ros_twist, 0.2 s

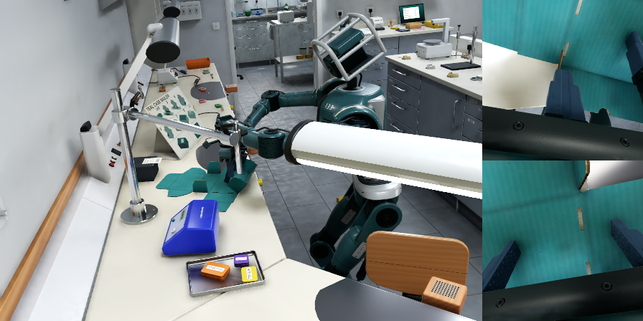R 533 -63 893, 36 -6 -93, -16 -99 0, 110. L 510 96 965, -1 1 -100, -15 -99 -1, 0. Base. Camera 299 1735 1715, 9 -92 -39, -99 -7 -8

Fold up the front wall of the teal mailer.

right_twist: {linear: {x: 0.000, y: 0.000, z: 0.000}, angular: {x: 0.00, y: 0.00, z: 0.00}}
right_gripper: {position: 0.110}
left_twist: {linear: {x: 0.165, y: -0.022, z: 0.020}, angular: {x: -0.07, y: -0.60, z: 0.00}}
left_gripper: {position: 0.000}
cmd_vel: {linear: {x: 0.000, y: 0.000}, angular: {z: 0.00}}
